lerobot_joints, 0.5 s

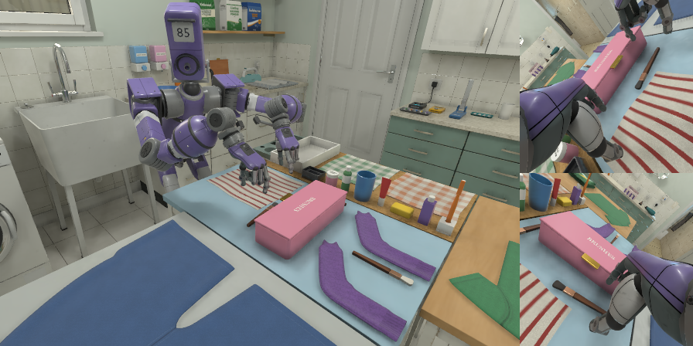R joints 104 10 -39 78 38 -89 18, 675 -17 105, 3 2 -100, 92 39 3, 45, tips 15 5 125, 16 87 125, 6 44 74, -10 40 66. L joints 111 52 -64 115 55 -81 46, 578 176 88, 7 6 -100, -98 18 -6, 44, tips 15 -6 124, 15 -87 125, 6 -44 74, -10 -40 66. Torso joints 271. Base. Camera 1348 -424 542, -76 48 -45, 52 85 3
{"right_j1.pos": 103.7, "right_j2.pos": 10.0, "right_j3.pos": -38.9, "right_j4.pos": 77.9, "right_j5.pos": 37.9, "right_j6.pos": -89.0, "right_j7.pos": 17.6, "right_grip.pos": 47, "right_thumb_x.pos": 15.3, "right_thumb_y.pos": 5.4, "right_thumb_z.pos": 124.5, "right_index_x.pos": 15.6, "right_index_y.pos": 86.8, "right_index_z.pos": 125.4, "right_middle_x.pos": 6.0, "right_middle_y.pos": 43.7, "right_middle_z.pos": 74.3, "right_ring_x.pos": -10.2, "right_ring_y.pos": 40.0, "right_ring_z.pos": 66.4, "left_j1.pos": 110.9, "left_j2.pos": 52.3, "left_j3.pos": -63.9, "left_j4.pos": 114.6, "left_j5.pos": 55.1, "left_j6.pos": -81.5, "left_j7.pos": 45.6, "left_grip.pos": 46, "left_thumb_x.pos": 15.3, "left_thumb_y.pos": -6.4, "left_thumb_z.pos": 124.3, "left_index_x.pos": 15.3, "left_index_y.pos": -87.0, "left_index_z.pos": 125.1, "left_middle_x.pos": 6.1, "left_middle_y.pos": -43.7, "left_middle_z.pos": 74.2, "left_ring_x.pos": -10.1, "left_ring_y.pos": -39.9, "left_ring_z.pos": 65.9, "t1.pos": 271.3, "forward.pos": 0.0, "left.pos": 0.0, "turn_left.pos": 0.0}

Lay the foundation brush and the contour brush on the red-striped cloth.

{"right_j1.pos": 103.9, "right_j2.pos": 8.1, "right_j3.pos": -39.7, "right_j4.pos": 74.1, "right_j5.pos": 36.8, "right_j6.pos": -86.3, "right_j7.pos": 17.0, "right_grip.pos": 17, "right_thumb_x.pos": 15.3, "right_thumb_y.pos": 25.3, "right_thumb_z.pos": 124.6, "right_index_x.pos": 15.6, "right_index_y.pos": 67.6, "right_index_z.pos": 125.5, "right_middle_x.pos": 6.0, "right_middle_y.pos": 43.7, "right_middle_z.pos": 74.2, "right_ring_x.pos": -10.2, "right_ring_y.pos": 40.0, "right_ring_z.pos": 66.3, "left_j1.pos": 111.0, "left_j2.pos": 55.9, "left_j3.pos": -62.3, "left_j4.pos": 109.2, "left_j5.pos": 61.7, "left_j6.pos": -69.2, "left_j7.pos": 19.3, "left_grip.pos": 16, "left_thumb_x.pos": 15.2, "left_thumb_y.pos": -26.1, "left_thumb_z.pos": 124.4, "left_index_x.pos": 15.3, "left_index_y.pos": -67.7, "left_index_z.pos": 125.4, "left_middle_x.pos": 6.4, "left_middle_y.pos": -43.4, "left_middle_z.pos": 74.8, "left_ring_x.pos": -10.1, "left_ring_y.pos": -39.9, "left_ring_z.pos": 65.8, "t1.pos": 271.2, "forward.pos": 0.0, "left.pos": -0.3, "turn_left.pos": 0.0}
